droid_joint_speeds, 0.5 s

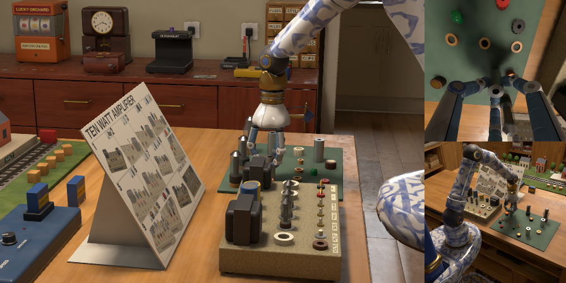R joints -1 29 -20 109 14 44 -93, 484 -114 67, 1 0 -100, 40 91 0, 20, tips 0 -17 145, 17 9 146, -16 9 146. Torso joints 510. Base. Camera 341 1435 594, 17 -94 -30, -98 -18 0

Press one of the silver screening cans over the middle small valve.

[-0.27, -0.42, -0.04, 0.15, -0.21, 0.25, 0.35, 0.96, 0.000, 0.000, 0.000, 0.000, 0.000, 0.000, 0.000, 0.000, 0.000, 0.000, 0.000, 0.000, 0.000]
